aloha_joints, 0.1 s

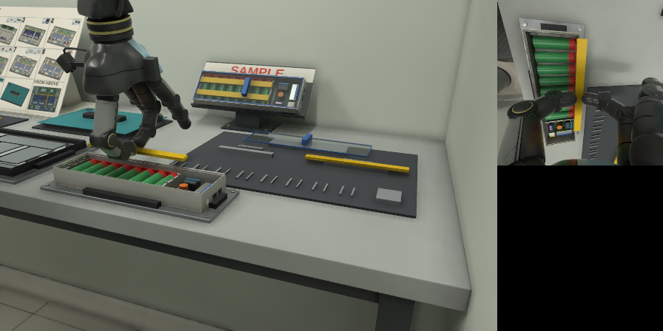R joints 0 20 18 141 -1 10 -29, 486 151 56, 13 14 -98, 68 71 20, 7, tips 0 -18 158, 30 113 167, 0 13 160, -30 109 169. Torso joints 449. Base. Camera 397 -522 269, 37 86 -34, 92 -39 2
[0.005, 0.354, 0.312, 2.454, -0.025, 0.179, -0.501, 0.04, 0.000, -0.018, 0.158, 0.030, 0.113, 0.167, 0.000, 0.013, 0.160, -0.030, 0.109, 0.169, 0.449, 0.000, 0.000, 0.000]

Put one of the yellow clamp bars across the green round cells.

[0.041, 0.355, 0.341, 2.501, -0.013, 0.143, -0.522, 0.00, 0.000, -0.016, 0.157, 0.030, 0.116, 0.164, 0.000, 0.009, 0.158, -0.030, 0.110, 0.168, 0.449, 0.000, 0.000, 0.000]
